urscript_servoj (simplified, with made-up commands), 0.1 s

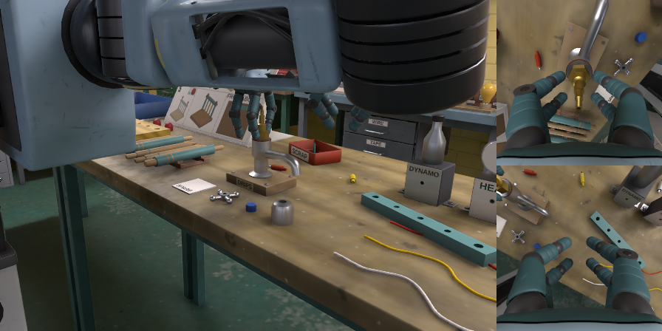R joints 90 88 -72 135 -85 80 -71, 404 -264 1048, 36 20 -91, 49 -87 0, 19, tips 18 -18 131, 19 18 131, -19 18 131, -19 -18 131. L joints 91 13 -85 90 91 -95 97, 439 -21 979, 0 0 -100, -94 -33 0, 37, tips 19 27 131, 19 -27 131, -19 -27 131, -19 27 131. Torso joints 681. Base. Camera -170 -652 1174, 65 69 -30, 73 -68 1
right: servoj([1.5774, 1.5387, -1.2624, 2.3593, -1.4859, 1.3919, -1.2374])
right: rq_move(211)
right: set_thumb([0.018, -0.018, 0.131])
right: set_index([0.019, 0.018, 0.131])
right: set_middle([-0.019, 0.018, 0.131])
right: set_ring([-0.019, -0.018, 0.131])
left: servoj([1.5846, 0.2244, -1.4902, 1.5764, 1.5811, -1.6542, 1.6865])
left: rq_move(170)
left: set_thumb([0.019, 0.027, 0.131])
left: set_index([0.019, -0.027, 0.131])
left: set_middle([-0.019, -0.027, 0.131])
left: set_ring([-0.019, 0.027, 0.131])
set_torso([0.681])
set_base([0.000, 0.000, 0.0000])

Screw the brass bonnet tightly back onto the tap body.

right: servoj([1.5730, 1.5411, -1.2667, 2.3622, -1.4917, 1.3852, -1.2375])
right: rq_move(210)
right: set_middle([-0.019, 0.019, 0.131])
right: set_ring([-0.019, -0.019, 0.131])
left: servoj([1.5747, 0.2162, -1.4877, 1.5944, 1.5747, -1.6563, 2.2007])
left: set_thumb([0.019, 0.026, 0.131])
left: set_index([0.019, -0.028, 0.132])
set_torso([0.683])
set_base([0.000, 0.000, -0.0001])
